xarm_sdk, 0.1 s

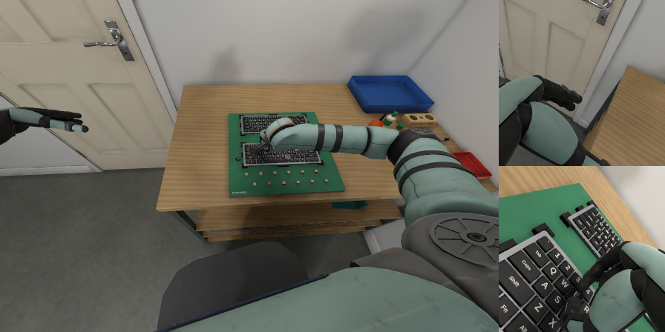R 500 -190 846, -1 0 -100, 100 -8 -1, 5, tips 16 26 91, 15 49 92, 5 37 54. L 465 241 1102, 27 -78 -57, -79 -52 33, 81, tips 13 10 103, 18 -89 104, 3 -89 105. Camera 128 -19 1359, 51 -16 -84, -26 -97 3
right.set_servo_cartesian([500.3, -189.7, 845.6, -179.7, -0.2, 85.5])
right.set_gripper_position(52)
right.move_thumb(16.2, 25.9, 90.9)
right.move_index(15.1, 49.5, 91.9)
right.move_middle(5.2, 37.5, 54.3)
left.set_servo_cartesian([465.4, 240.7, 1102.0, 150.1, -49.1, -33.4])
left.set_gripper_position(850)
left.move_thumb(12.7, 10.3, 103.3)
left.move_index(17.8, -89.0, 104.3)
left.move_middle(3.4, -89.5, 105.3)

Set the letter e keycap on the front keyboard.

right.set_servo_cartesian([505.2, -194.6, 843.1, -180.0, 0.4, 80.0])
right.set_gripper_position(0)
right.move_thumb(16.5, 30.0, 89.4)
right.move_index(16.1, 46.5, 89.7)
right.move_middle(5.2, 37.5, 54.2)
left.set_servo_cartesian([465.2, 240.7, 1102.0, 150.1, -49.1, -33.4])
